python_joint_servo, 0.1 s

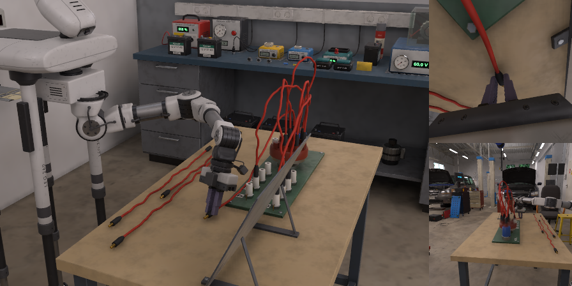R joints -36 100 92 88 64 77 -120, 782 -157 847, -8 -33 -94, 94 -33 4, 14. Torso joints 518. Base. Camera 1331 -1377 1566, -38 86 -35, 91 41 0
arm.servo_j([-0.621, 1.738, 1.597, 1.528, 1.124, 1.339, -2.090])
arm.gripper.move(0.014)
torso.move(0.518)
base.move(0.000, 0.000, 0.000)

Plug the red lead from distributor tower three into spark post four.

arm.servo_j([-0.583, 1.805, 1.618, 1.535, 1.178, 1.385, -2.045])
arm.gripper.move(0.000)
